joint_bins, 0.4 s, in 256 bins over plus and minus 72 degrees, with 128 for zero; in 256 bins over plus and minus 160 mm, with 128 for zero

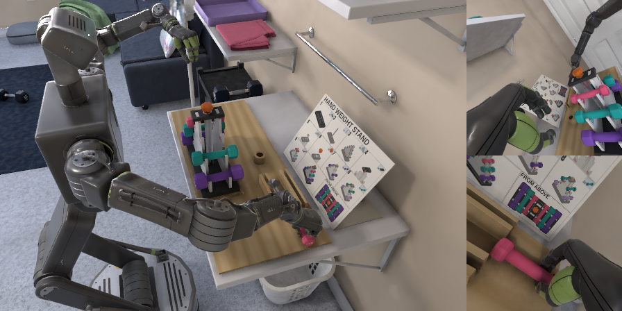R joints 88 45 -119 79 56 -34 62, 607 -290 32, 0 0 -100, 100 -2 0, 15, tips 15 33 124, 20 63 125, 7 63 124, -10 43 56, -22 41 51. L joints 87 92 -70 94 148 -72 -61, 400 375 359, 21 -42 -88, -40 79 -47, 26, tips 14 -26 124, 23 -67 125, 6 -68 125, -10 -41 65, -22 -39 59. Torso joints 453. Base. Camera 194 -867 953, 22 72 -66, 96 -30 -1

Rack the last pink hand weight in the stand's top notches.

128 128 128 128 128 128 128 0 128 128 128 128 128 128 128 128 128 128 128 128 128 128 128 128 128 128 128 128 128 128 68 128 128 128 128 128 128 128 128 128 128 128 128 128 128 128 128 128 128 128
